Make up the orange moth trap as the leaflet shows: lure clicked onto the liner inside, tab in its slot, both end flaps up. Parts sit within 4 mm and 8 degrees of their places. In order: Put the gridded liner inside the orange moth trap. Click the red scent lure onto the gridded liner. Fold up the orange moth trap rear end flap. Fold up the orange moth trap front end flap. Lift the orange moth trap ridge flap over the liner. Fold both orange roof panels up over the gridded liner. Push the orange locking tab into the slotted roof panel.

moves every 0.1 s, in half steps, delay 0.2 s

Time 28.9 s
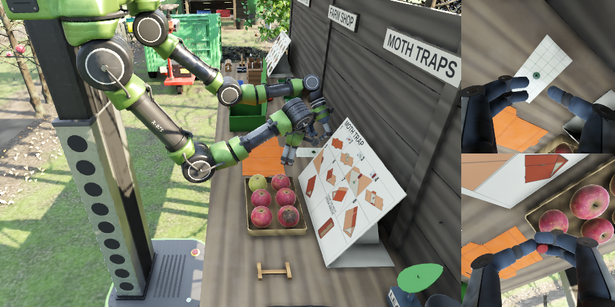C533 R552658479487599501456495410002t500490628i512504629m488514631e473630441 L593672538502600497552496415026t500522629i512479631m488479631e496614546

L490560496
L494544497
L497530497
Ri500502502 L497520497
hold
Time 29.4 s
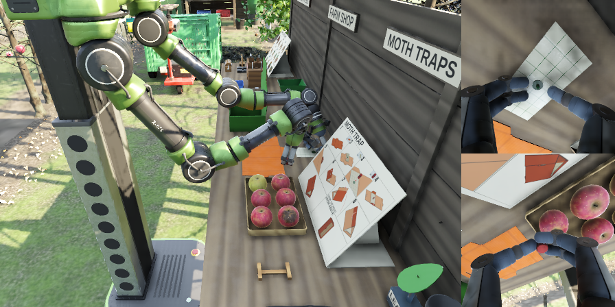C533 R552658479487599501456495410002t500490628i512504629m488514631e473630441 L592684537502600497552496415026t500522629i512479631m488479631e496614546

hold
hold
Lm500500501
Rt500502499 L496506499t500501501i500500501
hold
R499498499 Lt500496501i500504501m500504501
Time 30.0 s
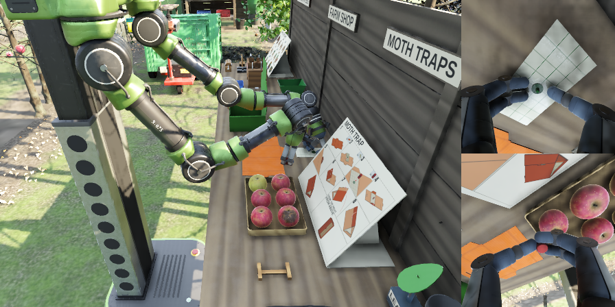C533 R552658479487599501456495410002t500490629i512504630m488514631e473630441 L592685537503600497552496415025t500522629i512479630m488479630e497613546

L496504499
L494502500t500495500i500505500m500505500
Lt500495500i500505500m500505500
L494502500t500496500i500505500m500505500
Lt500496500i500505500m500504500
Lt500496501i500505501m500504501
